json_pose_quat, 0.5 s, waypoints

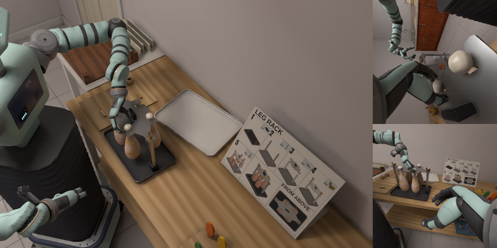R 341 -276 266, -33 50 -80, 84 55 0, 46, tips 12 10 105, 18 68 105, 4 69 105. L 418 52 234, 56 -22 -80, 36 93 0, 46, tips 13 -10 105, 18 -69 105, 4 -69 105. Base. Camera 815 -722 1262, -13 62 -77, 98 20 0
{"right": {"position": [0.341, -0.276, 0.266], "rotation": [0.280, -0.451, -0.834, -0.149], "gripper": 0.046, "thumb": [0.012, 0.010, 0.105], "index": [0.018, 0.068, 0.105], "middle": [0.004, 0.069, 0.105]}, "left": {"position": [0.418, 0.052, 0.234], "rotation": [0.311, 0.171, 0.933, -0.058], "gripper": 0.046, "thumb": [0.013, -0.010, 0.105], "index": [0.018, -0.069, 0.105], "middle": [0.004, -0.069, 0.105]}, "base": [0.000, 0.000, 0.000]}

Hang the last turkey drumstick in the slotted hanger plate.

{"right": {"position": [0.341, -0.277, 0.266], "thumb": [0.013, 0.009, 0.105]}, "left": {"gripper": 0.030, "thumb": [0.013, -0.017, 0.105], "index": [0.018, -0.060, 0.105], "middle": [0.004, -0.060, 0.105]}}
